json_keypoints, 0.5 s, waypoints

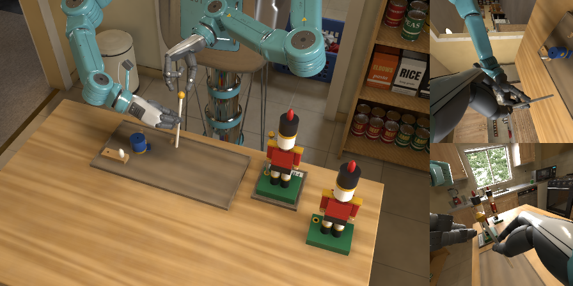R 447 45 1106, -64 51 -57, 61 79 2, 0, tips 15 37 125, 16 55 126, 7 44 65. L 398 32 1175, 71 30 -63, -50 85 -15, 16, tips 15 -25 124, 15 -69 126, 7 -43 74. Base. Camera 1231 488 1972, -62 -27 -73, -39 92 -1
{"right": {"points": [523.9, -16.8, 1174.7, 441.2, 36.9, 1105.6, 453.5, 52.7, 1106.0], "thumb": [15.2, 36.7, 124.6], "index": [16.1, 54.9, 125.6], "middle": [6.7, 44.4, 64.6]}, "left": {"points": [312.3, -4.0, 1250.7, 389.0, 47.5, 1172.0, 406.7, 16.9, 1177.5], "thumb": [15.3, -25.2, 124.3], "index": [14.9, -68.5, 125.6], "middle": [6.7, -43.2, 73.8]}, "base": [0.0, 0.0, 0.000]}

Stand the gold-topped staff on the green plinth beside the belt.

{"right": {"points": [523.7, -16.3, 1174.0, 440.8, 37.2, 1104.9, 453.1, 53.0, 1105.4], "thumb": [16.1, 44.1, 121.8], "index": [17.2, 47.6, 123.8], "middle": [6.7, 44.3, 64.4]}, "left": {"points": [332.3, 2.6, 1230.2, 409.0, 56.2, 1153.0, 427.1, 25.8, 1158.2], "thumb": [15.4, -24.9, 124.4], "index": [14.7, -68.4, 125.6], "middle": [6.6, -43.2, 73.5]}}
